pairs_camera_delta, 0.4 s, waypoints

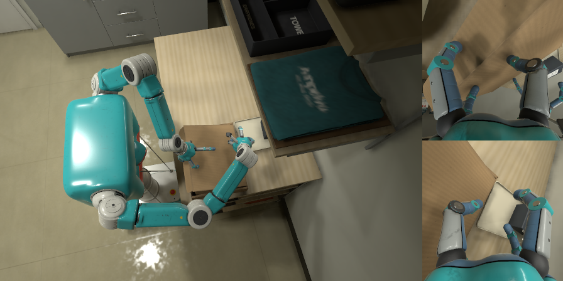R 138 -7 1191, -2 -35 94, 100 -4 1, 58, tips 0 -31 123, 53 0 123, 0 40 123, -97 0 107. L -71 73 1147, 41 30 86, -17 -90 39, 74, tips 0 40 123, 69 0 122, 0 -48 123, -98 0 106. Base. Camera 1226, 0 -39 -92

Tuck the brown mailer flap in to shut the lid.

R: position x=+0 y=+1 z=+4 rotation rx=+0.9 ry=-0.3 rz=+0.2 grip=-1 thumb thumb_x=+0 thumb_y=-1 thumb_z=+0 index index_x=+0 index_y=+0 index_z=+0 middle middle_x=+0 middle_y=+0 middle_z=+0 ring ring_x=-2 ring_y=+0 ring_z=-2 | L: position x=+10 y=+0 z=+4 rotation rx=+0.0 ry=+0.2 rz=-0.1 grip=-1 thumb thumb_x=+0 thumb_y=+0 thumb_z=-1 index index_x=-14 index_y=+0 index_z=+3 middle middle_x=+0 middle_y=+0 middle_z=+0 ring ring_x=+0 ring_y=+0 ring_z=+0 | base forward=+1 left=+0 turn_left=+0.0
